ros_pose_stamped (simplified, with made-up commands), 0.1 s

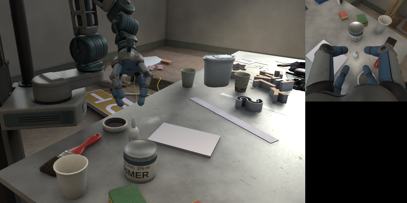R 331 -254 136, 0 -70 -71, -71 50 -50, 69, tips 0 -44 157, 44 0 157, 0 44 157, -44 0 157. Camera 248 -1027 450, 18 91 -39, 98 -18 2
pose: {position: {x: 0.3311, y: -0.2536, z: 0.1363}, orientation: {x: 0.355, y: -0.854, z: 0.351, w: 0.145}}
gripper: {position: 0.0685}
thumb: {thumb_x: 0.0000, thumb_y: -0.0440, thumb_z: 0.1569}
index: {index_x: 0.0436, index_y: 0.0000, index_z: 0.1572}
middle: {middle_x: 0.0000, middle_y: 0.0436, middle_z: 0.1572}
ring: {ring_x: -0.0436, ring_y: 0.0000, ring_z: 0.1572}

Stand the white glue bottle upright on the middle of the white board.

pose: {position: {x: 0.3313, y: -0.2592, z: 0.1282}, orientation: {x: 0.355, y: -0.857, z: 0.346, w: 0.142}}
gripper: {position: 0.0684}
thumb: {thumb_x: 0.0000, thumb_y: -0.0442, thumb_z: 0.1570}
index: {index_x: 0.0434, index_y: 0.0000, index_z: 0.1573}
middle: {middle_x: 0.0000, middle_y: 0.0433, middle_z: 0.1573}
ring: {ring_x: -0.0434, ring_y: 0.0000, ring_z: 0.1573}
